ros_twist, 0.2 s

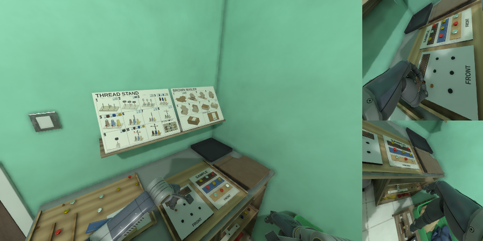R 345 -364 107, 5 -4 -100, 95 -31 6, 96, tips 15 -12 123, 21 106 124, 4 106 125, -13 107 122, -28 104 102. L 544 -24 58, 0 0 -100, -93 37 0, 0, tips 17 -35 106, 18 -56 108, 7 -44 63, -10 -43 56, -22 -42 51. Base. Camera 126 -11 636, 94 -10 -34, -10 -99 0

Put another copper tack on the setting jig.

right_twist: {linear: {x: 0.000, y: 0.000, z: 0.000}, angular: {x: 0.00, y: 0.00, z: 0.00}}
right_gripper: {position: 0.096}
right_thumb: {thumb_x: 0.000, thumb_y: 0.000, thumb_z: 0.000}
right_index: {index_x: 0.000, index_y: 0.000, index_z: 0.000}
right_middle: {middle_x: 0.000, middle_y: 0.000, middle_z: 0.000}
right_ring: {ring_x: 0.000, ring_y: 0.000, ring_z: 0.000}
right_little: {little_x: 0.000, little_y: 0.000, little_z: 0.000}
left_twist: {linear: {x: 0.077, y: -0.163, z: -0.035}, angular: {x: 0.00, y: 0.00, z: 0.24}}
left_gripper: {position: 0.001}
left_thumb: {thumb_x: 0.000, thumb_y: 0.000, thumb_z: 0.000}
left_index: {index_x: 0.000, index_y: 0.000, index_z: 0.000}
left_middle: {middle_x: 0.000, middle_y: 0.000, middle_z: 0.000}
left_ring: {ring_x: 0.000, ring_y: 0.000, ring_z: 0.000}
left_little: {little_x: 0.000, little_y: 0.000, little_z: 0.000}
cmd_vel: {linear: {x: 0.000, y: 0.000}, angular: {z: 0.00}}
